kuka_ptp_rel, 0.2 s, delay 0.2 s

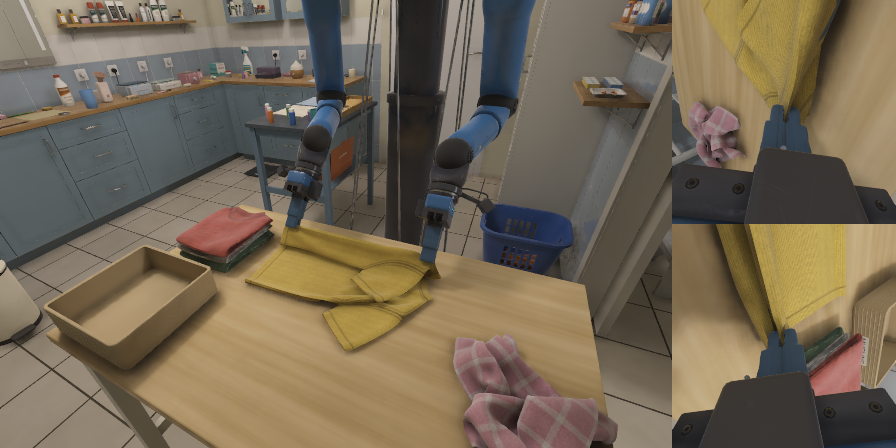R joints -21 -27 118 -17 -53 -63, 395 -150 858, 65 0 -76, 76 0 65, 4. L joints -9 -29 119 -8 -50 -78, 392 188 857, 64 0 -77, -77 0 -64, 4. Torso joints 740. Base. Camera 951 287 1284, -74 -42 -53, -46 88 -5

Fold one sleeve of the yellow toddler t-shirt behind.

R: PTP_REL {A1 -2.85, A2 -2.44, A3 -0.47, A4 -2.94, A5 1.66, A6 4.91}
R: GRIP(0.0)
L: PTP_REL {A1 -1.69, A2 -2.52, A3 -0.66, A4 -2.07, A5 2.83, A6 3.17}
L: GRIP(0.0)
